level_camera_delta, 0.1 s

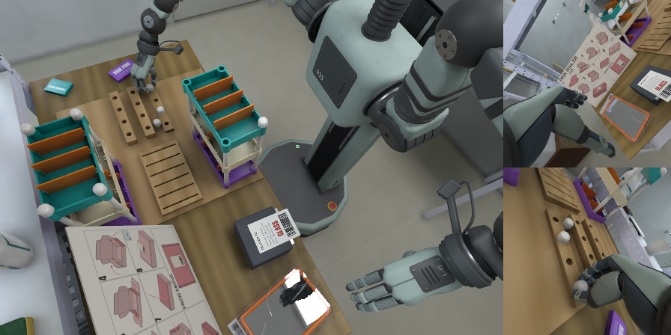R -276 742 643, 1 100 0, -54 1 -84, 16, tips 13 23 105, 18 51 106, 3 51 105, -10 45 102. L 239 458 39, 0 100 0, 91 0 41, 81, tips 13 10 103, 18 -89 104, 3 -89 105, -11 -90 102. Base. Camera 1576, 7 90 44, 100 -8 0

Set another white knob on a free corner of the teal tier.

R500496500500500500484t501509497i500494498m500497499r500501500 L500500500
